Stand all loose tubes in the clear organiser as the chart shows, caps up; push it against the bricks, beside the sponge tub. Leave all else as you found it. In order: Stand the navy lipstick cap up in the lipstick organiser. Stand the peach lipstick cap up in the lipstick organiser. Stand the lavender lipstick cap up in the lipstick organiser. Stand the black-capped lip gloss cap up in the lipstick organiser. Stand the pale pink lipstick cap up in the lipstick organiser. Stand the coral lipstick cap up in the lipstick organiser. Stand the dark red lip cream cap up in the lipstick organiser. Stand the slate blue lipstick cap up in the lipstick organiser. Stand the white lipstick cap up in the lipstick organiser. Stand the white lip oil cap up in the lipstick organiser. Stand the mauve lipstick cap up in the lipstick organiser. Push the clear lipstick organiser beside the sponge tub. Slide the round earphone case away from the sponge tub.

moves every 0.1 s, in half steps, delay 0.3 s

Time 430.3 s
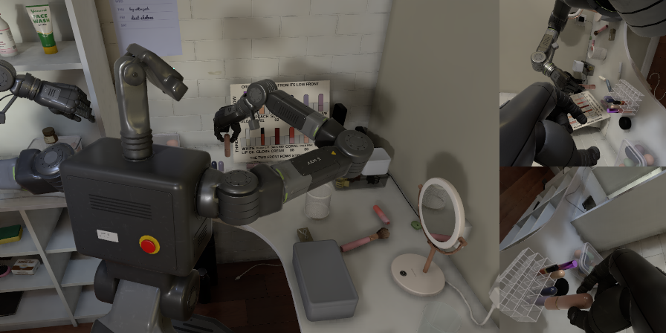C535 R475659519497595532400496504008t516530624i515561625m507544567r490542560l479541554e558632460 L380623492525580554405510529020t515478625i516429626m506457574r490460566l479461559e300638444

hold
hold
hold
hold
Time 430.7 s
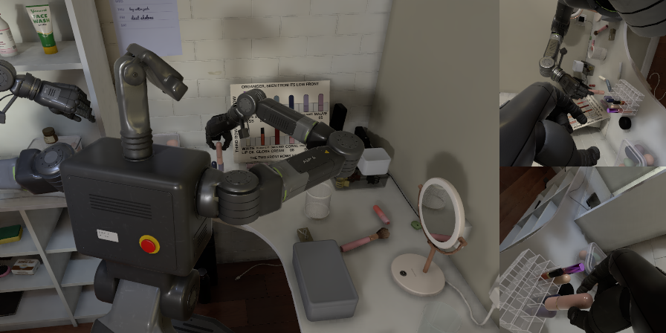C535 R470665521498595531400496504008t516530624i515561625m507544567r490542560l479541554e556635463 L380623492525580554405510529020t515478625i516429626m506457574r490460566l479461559e300638444

R503498499
R504498497
hold
R503498499
hold
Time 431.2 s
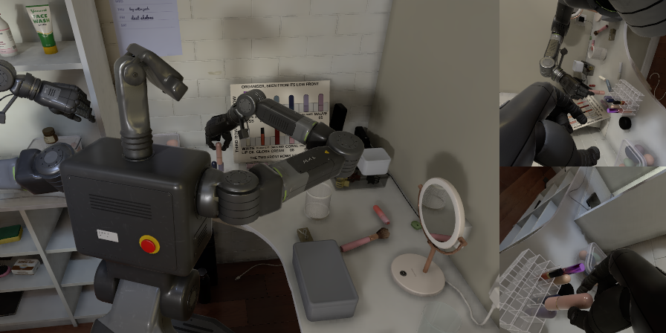C535 R470665521497595532400496504008t516530624i515561625m507544567r490542560l479541554e556635462 L380623492525580554405510529020t515478625i516429626m506457574r490460566l479461559e300638444

hold
hold
R500512500498500499500e500496500
R499530502499500497500
R502546501
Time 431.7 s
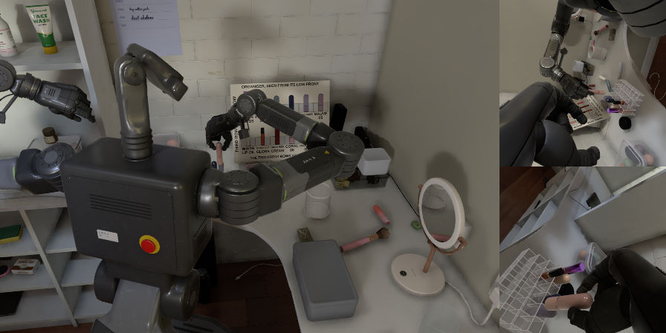C535 R470665521497595532400496504008t516530624i515561625m507544567r490542560l479541554e556635462 L380623492525580554405510529020t515478625i516429626m506457574r490460566l479461559e300638444

R503554499
R503550499
R501544498
R501538498
